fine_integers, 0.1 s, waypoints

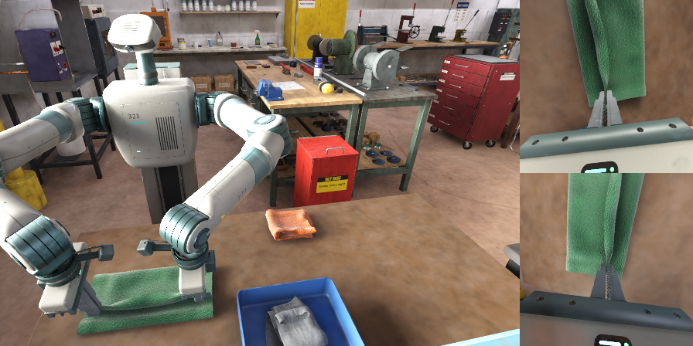R 681 -110 900, -26 2 -97, 97 -4 -26, 4. L 687 124 899, -26 1 -97, -97 4 26, 4. Base. Camera 1198 167 1499, -86 17 -49, 19 98 0
68131,-11017,90017,-21243,-20293,2568,433,68706,12379,89916,20431,-21264,-2757,443,0,0,0

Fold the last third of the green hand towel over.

68761,-11028,90312,-21239,-20291,2514,1433,69201,12342,90212,20437,-21276,-2752,1443,4,26,-1
